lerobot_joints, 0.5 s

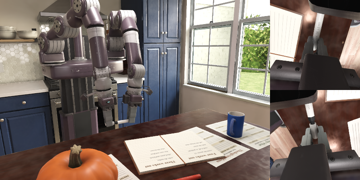R joints -15 65 -11 119 -143 -6 83, 415 -77 89, 2 7 -100, 97 -25 0, 17. L joints -19 42 42 72 20 25 -105, 441 26 86, -4 -14 -99, -97 26 0, 13. Torso joints 929. Camera 1151 -475 421, -78 58 -22, 60 80 -2
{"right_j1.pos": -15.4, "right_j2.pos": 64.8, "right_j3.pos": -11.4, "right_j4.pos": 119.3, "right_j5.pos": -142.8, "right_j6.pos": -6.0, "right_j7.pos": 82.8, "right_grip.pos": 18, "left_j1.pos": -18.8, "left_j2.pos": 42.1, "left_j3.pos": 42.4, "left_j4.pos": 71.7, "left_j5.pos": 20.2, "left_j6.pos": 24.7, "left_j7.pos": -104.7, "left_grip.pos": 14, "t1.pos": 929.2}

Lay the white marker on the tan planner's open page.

{"right_j1.pos": -10.5, "right_j2.pos": 60.8, "right_j3.pos": -5.1, "right_j4.pos": 119.8, "right_j5.pos": -121.5, "right_j6.pos": -4.4, "right_j7.pos": 56.6, "right_grip.pos": 0, "left_j1.pos": -18.8, "left_j2.pos": 42.1, "left_j3.pos": 42.4, "left_j4.pos": 71.7, "left_j5.pos": 20.2, "left_j6.pos": 24.7, "left_j7.pos": -104.7, "left_grip.pos": 0, "t1.pos": 929.2}
